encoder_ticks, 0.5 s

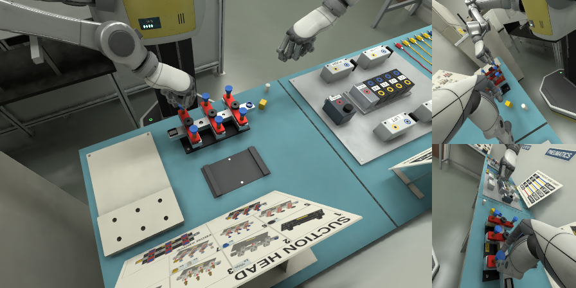R joints 110 59 -106 140 67 -30 48, 455 -4 118, -2 -1 -100, 33 94 -2, 8, tips 16 33 134, 17 67 135, 7 49 67, -11 46 60. L joints -3 90 25 133 126 -75 -34, 392 354 152, 0 0 -100, -18 98 0, 28, tips 15 -20 122, 16 -82 123, 7 -47 80, -11 -43 71. Torso joints 630. Base. Camera 911 -21 642, -50 13 -86, 25 97 0
3304,2715,844,3641,2809,1708,2591,8,16,33,134,17,67,135,7,49,67,-11,46,60,2018,3070,2332,3565,3484,1190,1656,28,15,-20,122,16,-82,123,7,-47,80,-11,-43,71,630,0,0,2048

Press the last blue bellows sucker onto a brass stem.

3310,2716,844,3641,2820,1709,2586,0,18,51,129,19,52,130,7,48,68,-11,46,60,2018,3070,2332,3564,3484,1190,1656,28,14,-19,122,16,-81,123,7,-47,80,-11,-43,71,630,0,0,2048
